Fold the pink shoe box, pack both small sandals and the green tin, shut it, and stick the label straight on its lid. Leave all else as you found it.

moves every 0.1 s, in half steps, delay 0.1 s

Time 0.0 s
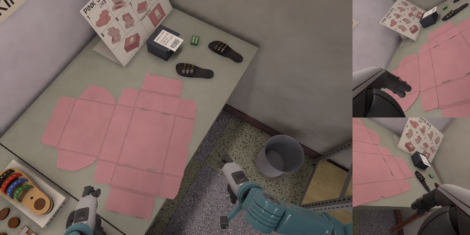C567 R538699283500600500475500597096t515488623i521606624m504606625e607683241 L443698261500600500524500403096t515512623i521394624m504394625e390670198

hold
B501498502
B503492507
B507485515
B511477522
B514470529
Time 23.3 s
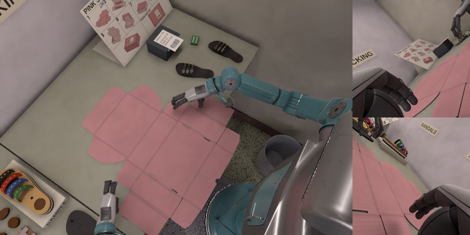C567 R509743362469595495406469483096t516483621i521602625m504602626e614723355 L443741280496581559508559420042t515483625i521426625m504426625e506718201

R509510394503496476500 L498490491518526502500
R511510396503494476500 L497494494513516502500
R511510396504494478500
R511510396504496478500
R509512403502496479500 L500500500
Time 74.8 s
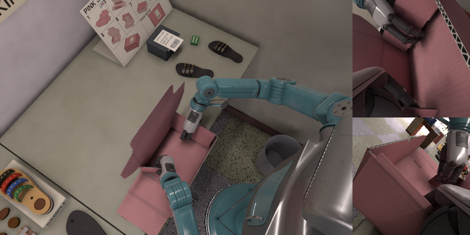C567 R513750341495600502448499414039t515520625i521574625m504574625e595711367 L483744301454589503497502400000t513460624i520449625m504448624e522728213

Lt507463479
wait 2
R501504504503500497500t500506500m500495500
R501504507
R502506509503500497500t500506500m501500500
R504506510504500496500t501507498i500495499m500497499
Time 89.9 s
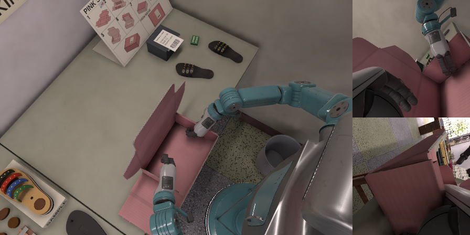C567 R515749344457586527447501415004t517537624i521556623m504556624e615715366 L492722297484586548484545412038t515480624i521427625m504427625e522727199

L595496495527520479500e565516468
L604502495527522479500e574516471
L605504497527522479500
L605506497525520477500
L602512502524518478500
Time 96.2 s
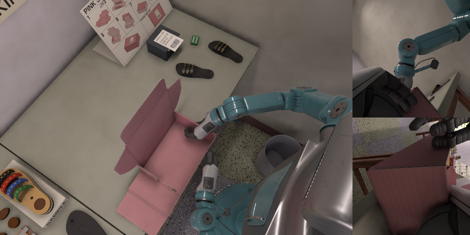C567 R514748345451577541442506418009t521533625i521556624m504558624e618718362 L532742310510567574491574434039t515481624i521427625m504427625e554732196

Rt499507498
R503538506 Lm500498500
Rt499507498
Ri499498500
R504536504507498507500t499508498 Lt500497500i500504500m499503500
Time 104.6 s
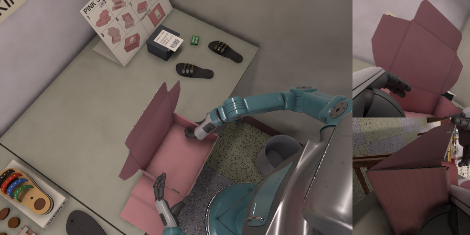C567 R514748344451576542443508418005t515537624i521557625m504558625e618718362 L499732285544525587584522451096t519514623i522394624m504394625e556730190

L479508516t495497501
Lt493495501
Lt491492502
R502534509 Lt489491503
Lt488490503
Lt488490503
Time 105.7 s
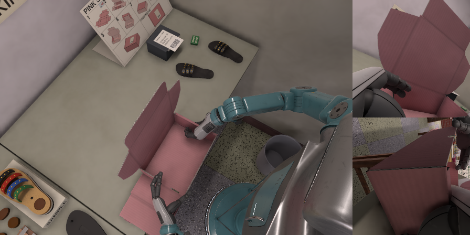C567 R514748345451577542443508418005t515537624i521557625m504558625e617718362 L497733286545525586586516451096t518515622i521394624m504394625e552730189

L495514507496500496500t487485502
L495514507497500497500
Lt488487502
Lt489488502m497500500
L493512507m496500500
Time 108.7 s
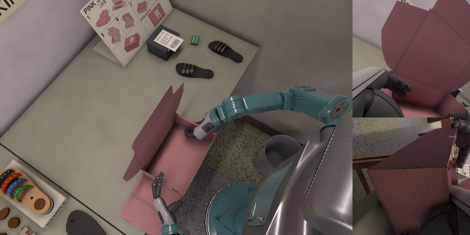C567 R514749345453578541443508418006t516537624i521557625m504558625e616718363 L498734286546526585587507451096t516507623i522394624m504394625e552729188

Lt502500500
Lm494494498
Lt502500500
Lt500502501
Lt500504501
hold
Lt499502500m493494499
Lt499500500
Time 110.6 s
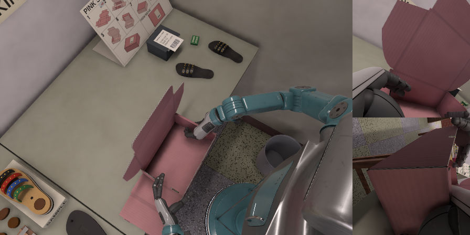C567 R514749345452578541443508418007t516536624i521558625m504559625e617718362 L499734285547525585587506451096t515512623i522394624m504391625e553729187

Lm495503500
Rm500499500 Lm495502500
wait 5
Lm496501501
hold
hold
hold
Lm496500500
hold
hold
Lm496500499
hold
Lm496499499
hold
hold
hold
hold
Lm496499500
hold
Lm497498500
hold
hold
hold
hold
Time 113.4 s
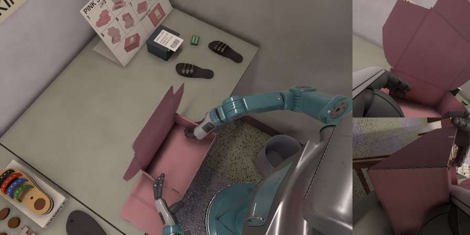C567 R514749345452578541443508418007t516536624i521558625m504559625e617718362 L499734285547525585587505451096t515512623i522394624m504394626e553729187

hold
Lm496500500
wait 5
Lm496499499
hold
R504532507505498509500t500503499i500499500
R504522507497494503500t500501500m500499500
R503510506489490497500t500499500i500501500m500501500
R503502506482486495500t500499500i500502500m500502500
R503498506480486493500t501499500i500503500m500503500
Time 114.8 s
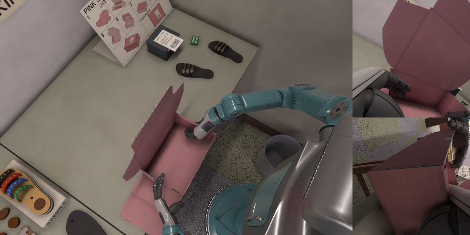C567 R514749344454581536446506416009t515534625i521558625m504558625e616716365 L499734285547525585587505450096t515512623i522394624m504394625e553729187

R503500503486490496500m500503500
hold
Lm496499500
Rt500498500
hold
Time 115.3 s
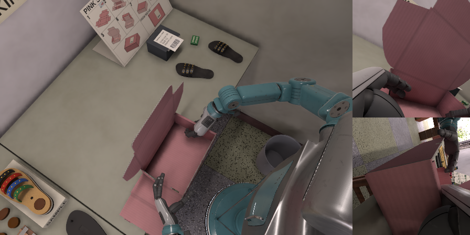C567 R515748344455586525451500413015t516532625i521561625m504562625e615713368 L499734285547525585587505450096t515512623i522394624m504394625e553729187

Ri500501500
R503504500
Ri500502500m500501500
Lm495499500
hold
R500502500500500500500
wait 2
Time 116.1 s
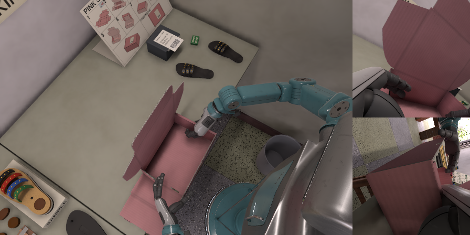C567 R515749344456586525451500413016t516531625i521563625m504563625e615713368 L499734285547525585587505450096t515512623i522394624m504394625e553729187

Lm496499500
hold
hold
hold
hold
hold
hold
hold
Lm496500499
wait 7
Lm496499500
hold
Lm496498500
hold
R501496501499500499500t500497500i500503500m500503500 L500502500t500492501i500507501m498503500
R498464504489498491500t500492500i500507500m500507500 L500472497499504501500t500486501i500513501m500509500
R495428507481498482500 L500440492497506508500t500484501i500515501m500512500
R494412505479498473500 L502442487498510521500t500486500i500513500m501512500
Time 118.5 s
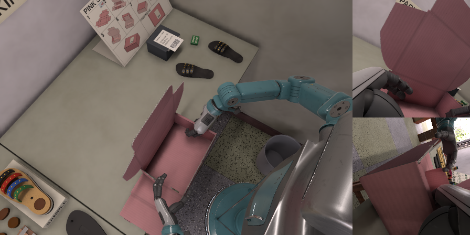C567 R515741345461590518452497412028t515525625i521568625m504569625e611710371 L499728285548527584586507449080t515499624i521407625m503402625e550728185

R493418498480498469500 L506468486499512531500t500486500i500513500m501512500
R481436479485500468500 L508484485501514534500t500486500i500512500m500512500
R468456456487500471500 L509488483503514536500t500493500i500512500m500512500
R455478430490500477500 L509486483501514537500t500496500i500505500m500512500
R451502420494500481500 L508486485500514535500t500498500i500504500m500505500
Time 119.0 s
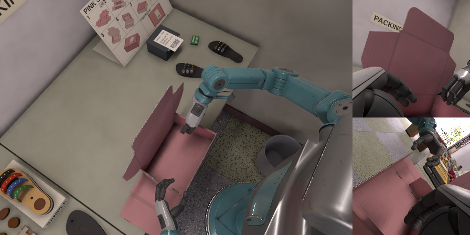C567 R510727336486599505452497413031t515524625i521570625m504570625e590704371 L501723280546542578573532439046t515484624i521424625m504420625e547726180

R466546442496500487500 L508486485500514535500t500498500m500505500
R484584474 L508488485500514535500t500501500i499500500m500501500
R497602494 L511490485500514535500t500493499i500505499m500504499
R500596500 L511492485500514535500t500499500i500501500m500502500
R500576500 L509496483500514535500t500494500i500504500m500502500
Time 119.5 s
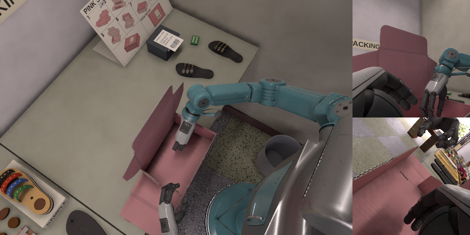C567 R505744328492600503451499413031t515524625i521570625m504570625e585708364 L503721276540555573553551432038t515480624i521428625m504425625e545724177

R500554500 L509498483500514535500t501486498i500508499m500505499
R501528501 L509498483500514535500t500501500i500498500m500500501
Rt499501500 L508500485500514535500m500499501
R503528503t499501500 L506500486501514534500t499508501
Ri500501500 L506498486501514534500m500499500
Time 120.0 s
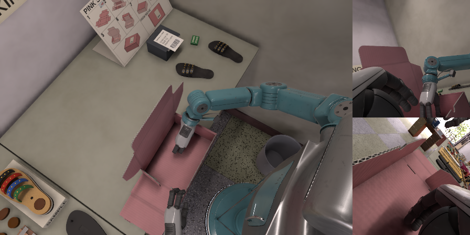C567 R505750328491600504451499413032t516522624i521569625m504570625e587711362 L505720271528568568522565427037t515479624i521427625m504427626e544722173

Rt500506499i500498500m500499500 L508498485500514535500
R503528503t500512498i500495499m500497499 L509500486500514535500
Rt501518496i499491498m500495498 L506506486500512535500
Ri499490498 L505514487500512533500
Ri500494499 L496538493499508520500
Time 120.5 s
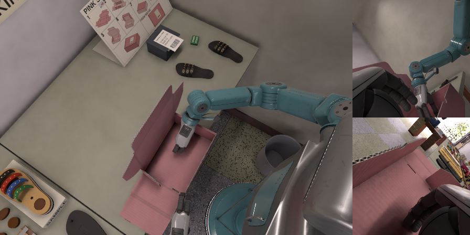C567 R505750329492600505451500413023t516526623i520562623m504566623e587711362 L507721267512574566491567426039t515480624i521426625m504426626e545720171

R500526497497500500500t500511498i500499500 L487560498
Rt499496502i501509503m500505502 L474566504500502500500
Rt499495502i500511503 L464556511500502500500
Ri501512503 L448534529500506500500
Rt498497502i501512502 L437514547499512499500
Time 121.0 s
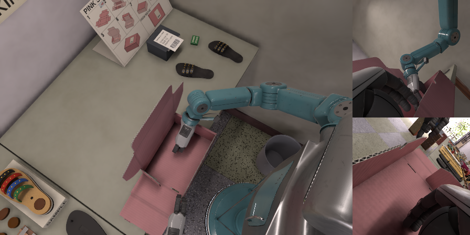C567 R505750328492600505451500413028t516524624i521564624m504570625e587711362 L500735269513574566487567427039t515480624i521426625m504426626e542724177

R503528500i501512502 L446504565497516500500
Ri500512502 L465504578499518501500
Ri500509501 L492502583499518499500
L516500583499516496500
L540500571496516493500t498500500
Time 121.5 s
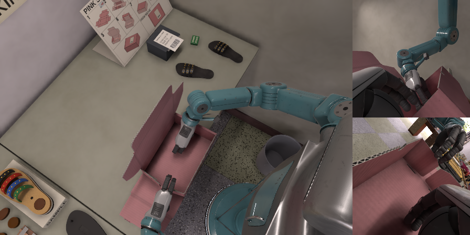C567 R505750328492600504451500413033t516523625i521572625m504570625e587711362 L495735288524575562476567429040t516481624i521426625m504426626e524726194

Rt498499500 L557500557493518490500
Ri500505501 L569500534494516487500
Ri500504501 L573500518496514487500e524512511
L548500505498508491500t500498500
Rt498500500i501503501 L515502502t501498500
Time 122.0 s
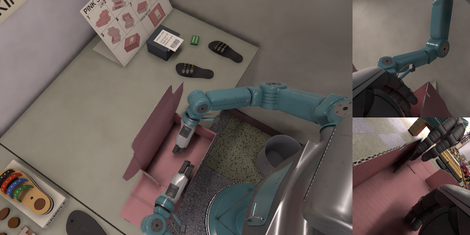C567 R505750328491600504451499413033t515523625i521572626m504570625e587711362 L512735296538574555473566430040t513481624i521426625m504426626e526728199

L501502501
Ri501503501 Lt503498500
Rt497501500i501503501 L499494501t504497500
Ri500502501 L496458504
Rt497502500 L490418498500498500500t504497500
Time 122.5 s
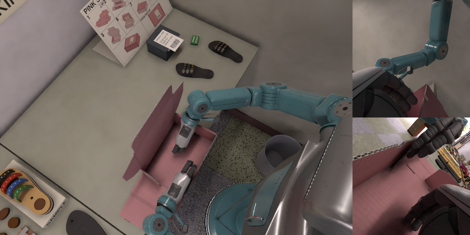C567 R505750328491600504451499413034t516522625i521571626m504570625e587711362 L512732296538574555473566430040t514481624i521426625m504426626e525728199

L474416472496490504500t504497500
Ri501502500 L459438443493482507500t502499500
Ri501501500 L450464424490476509500t499501500
Rt497503499 L446482414490474512500
Ri501500500 L445492410490472512500e521472422
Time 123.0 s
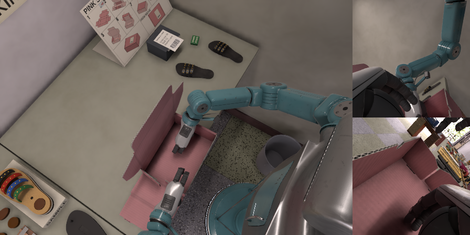C567 R505750328491600504451499413033t515522625i521572626m504570625e587711362 L503717284526580555479560422038t516479624i521426625m504426626e520723189

L444496408490474512500t499501500e529474428
L448510407492476510500
Rt497504500i500499501 L455528409498478507500
L463550412504482504500
Rt497505500 L470566416510488502500
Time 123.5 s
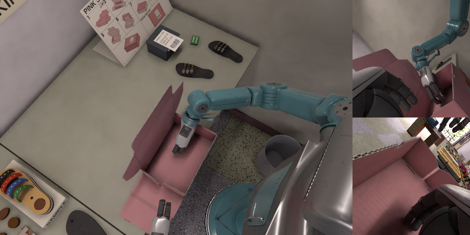C567 R505750328491600503451498413034t515522624i521571626m504570625e587711362 L490720259506584554493554416039t515480624i521426625m504426626e530717171

Ri501499500 L474578421516492499500
L475582422518492499500
Rt497506499i501498500 L478584423518492499500
L481586425516492499500
Ri501497500 L483592440513494499500
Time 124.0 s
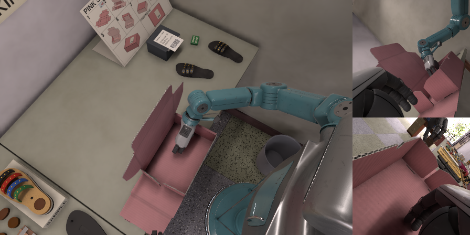C567 R505750328491600503451498413033t515523624i521571626m504570625e587711362 L484739238501575567499567425039t515480624i521426625m504426626e546720170

L485600457510496499500
L490606483
Rt500503500i500498500 L495606507
Rt501502500 L505594538
L513574561
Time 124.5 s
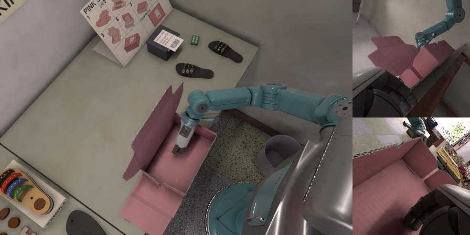C567 R505750327490599502451497413029t512526624i521570625m504570625e587711362 L482767234500570572501572430039t515480624i521426625m504426626e543726180

Rt502501501 L509526557497502500500
Rt503501501 L498480537497506500500
Rt503500501 L486442518500510500500
Rt504499501 L481420509500512500500
L480412510500514500500
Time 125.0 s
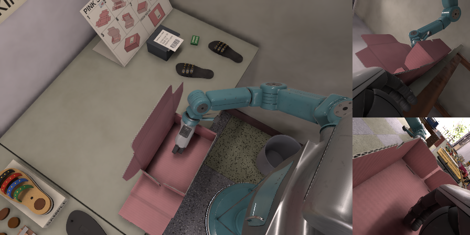C567 R505750328490599503451498413029t513526624i522570626m504570625e587711362 L481761242504571571496571430039t515480624i521426625m504426626e541726182

Rt505498500 L482412519500516500500m500500499
L484416533500518500500
Rt505497500 L488420543500518500500
Rt506498501i499498500 L492424551501520499500m500499500
Rt506498501 L493428558501522499500
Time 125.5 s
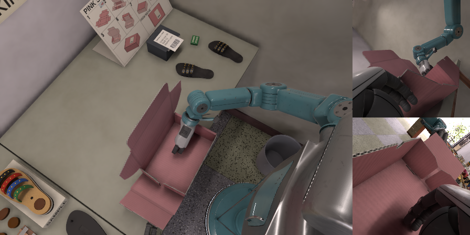C567 R504750327490599503451497413030t513525624i522569625m504570625e587711362 L479741249514571569486570430038t515480624i521426625m504427625e533724180

Rt507497501 L495436566500522500500
Ri499499500 L499444574500524500500m500498501
Rt508497501 L502452579500524500500
L506460584500524500500
Rt509496501 L510470583500520500500
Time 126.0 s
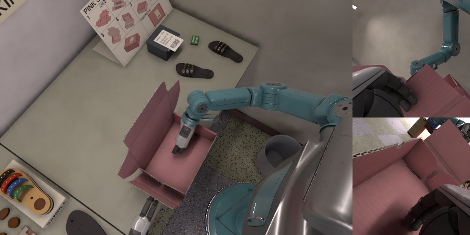C567 R504750327490599503452498412029t513525624i521569625m504570625e587711362 L480724270530571564470571436039t515480624i521426625m504426625e515721192

L516480577501516499500
Rt509496502 L521488568
Rt509495502 L524496559499502501500
Ri500500501 L526506552487500506500
Rt509494501 L523518546475500514500
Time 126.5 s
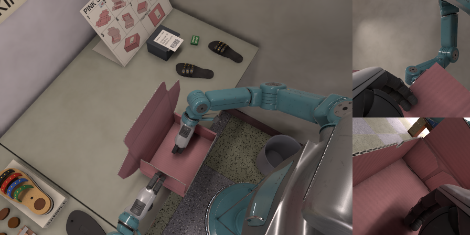C567 R504750328490599504452498413029t514526624i521569625m504570625e587711362 L486722286534573559464568436039t515480624i521427625m504426625e511721203

L518520535469500517500
Rt509494501i500501500 L510518523467500517500
Rt509494501 L505516514465500518500m500501500
Ri500502500 L504516510465500521500
L504516510466500520500
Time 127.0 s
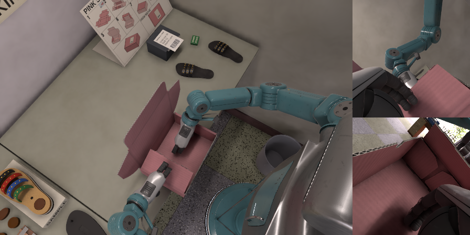C567 R504750328490599504451499413031t517524624i521569625m504570625e587711362 L488726291521590537456543421039t515480624i521426625m504425625e506718204

Rt506495501 L502518509465500518500
L501526507465500518500
Rt504495501 L500530506468500518500m500502500
Rt503495501 L498522504480500510500
Ri501501500
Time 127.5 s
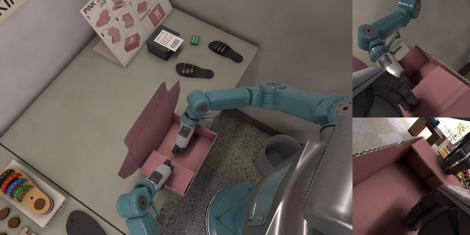C567 R504750328491600504451499413032t518523624i521570625m504570625e586711362 L489732291505600508451509413040t515481624i521426625m504425625e499713209

Rt502496501 L499506501
Rt501496501
Lm500502499
Rt500496501 Lt500499500
Lm500502500
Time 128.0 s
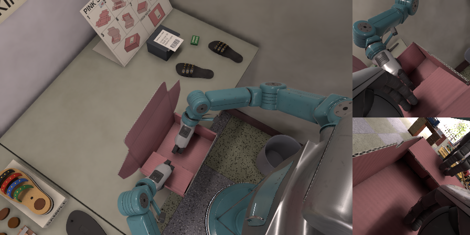C567 R505750328491600504451499413032t518523624i521570625m504570625e586711362 L489732291504600507451509413040t515481624i521426625m504426625e499713209

Rt499496501
L497510503500500500500t500498500
L497528503499500501500
Rt498497501i500500501 L496544504497500503500
L494548505496500504500
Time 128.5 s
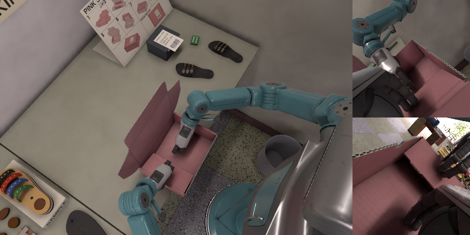C567 R505750328491600504451499413032t517523624i521570625m504570625e587711362 L489735291503600507451507413039t515480624i521426625m504427625e499713209

L493544507497500506500
Rt498498501 L490540507498500504500
Rt497498501 L490540507498500504500t500501500
L488542508498500504500t500501500
Ri501500500 L490536507498500504500
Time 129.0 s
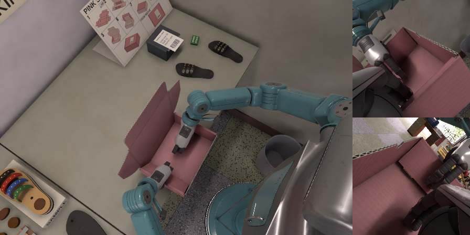C567 R505750328491600504451499413032t516523625i521570626m504570625e587711362 L487746293498600504451503413039t515480624i521426625m504427625e502716210

Rt497498501 L493522504m500500501
Rt496498501
hold
Li500501501
Rt496498500 L497504500t500495500i500499501m500501500
Ri500500499 L496506498499500501500i500499500
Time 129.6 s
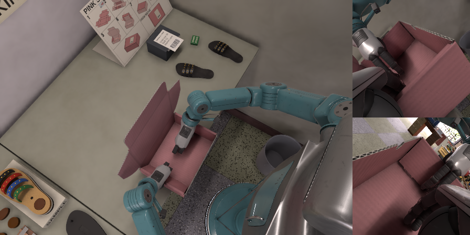C567 R505750328491600504451499413031t516524625i521570626m504570625e587711362 L486748293497600504451502413039t515481624i521426626m504427626e502716210

L493506495497500503500t500495500
L493504495t500496499i500506499m500503499
Rt496498500 L493504495496498501500t502482495i499516497m500508498
L493504495t503469488i499525493m500513496
Ri500500501 L493502495496500501500t504466485i499525491m500514495
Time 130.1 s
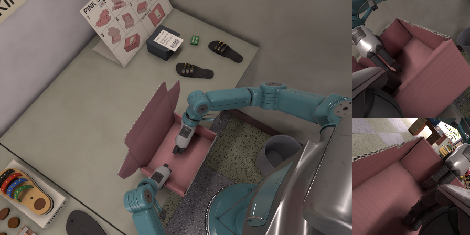C567 R505750328492600505451500413031t515524624i521570625m504570625e587711362 L485749292495600502451499413026t515471623i521430625m504430625e502716209

L492502494t504469486
L492502494499500501500t504468486i500527491m501515495
L492498491507500502500
L493496490514500504500i499527490
L495494491517502504500
